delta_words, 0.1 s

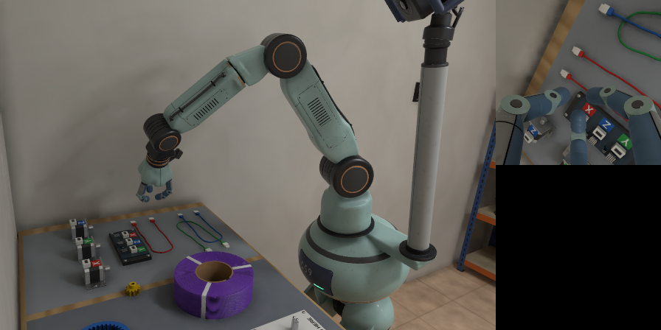R -257 417 1023, -23 85 48, 44 53 -72, 21, tips 0 -19 147, 16 9 146, -16 9 146. Base. Camera 552, 2 29 96, 100 -6 0

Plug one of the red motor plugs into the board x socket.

R left 12 down 11 away 1 tipaway 2 cw 2 tipleft 2 open 1t500500500i501500500m499500500 B500500500
